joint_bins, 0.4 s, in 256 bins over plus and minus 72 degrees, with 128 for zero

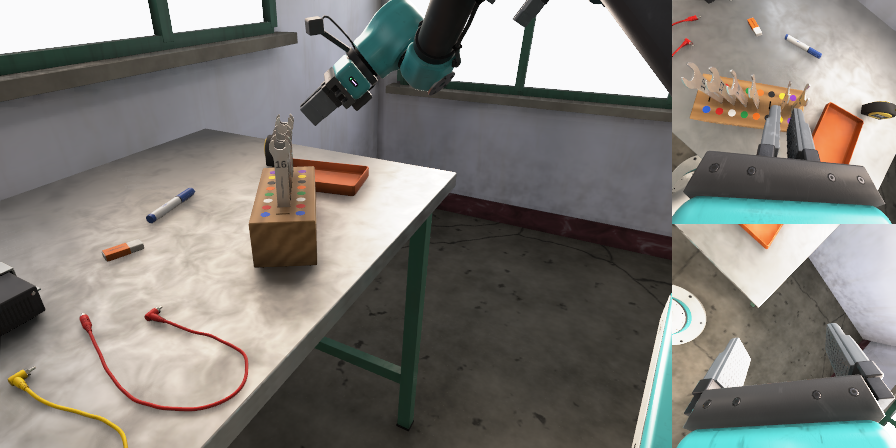R joints 10 6 96 -1 49 98, 554 -456 346, 48 21 -85, 83 -42 36, 94. L joints -34 51 92 -78 67 -58, 716 -45 200, 58 50 -64, 65 -76 0, 13. Camera 209 534 393, 55 -69 -47, -79 -61 -2

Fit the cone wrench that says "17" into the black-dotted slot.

128 128 128 128 128 128 255 129 134 117 130 129 123 34
